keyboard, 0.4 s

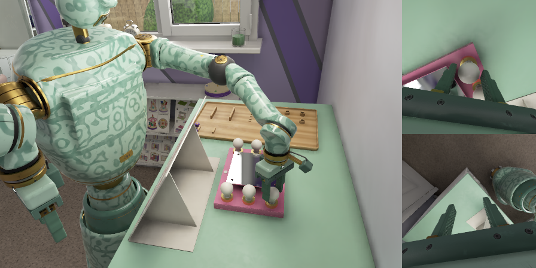R -305 418 370, 0 100 0, -72 0 69, 53. L 169 623 637, -1 100 -2, -79 -2 -62, 48. Base. Camera 700, -4 54 84, 100 7 0

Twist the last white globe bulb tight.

L> d1 q46 j1
